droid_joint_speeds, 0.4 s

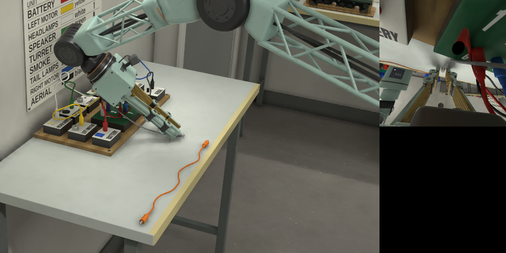R joints 10 70 51 -23 104 -26, 821 -276 807, -72 -26 -64, 34 -94 0, 23. Torso joints 25. Camera 310 1178 1577, 27 -86 -44, -94 -34 8

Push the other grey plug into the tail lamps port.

[0.00, 0.00, 0.00, 0.00, 0.00, 0.00, 1.00, 0.000]
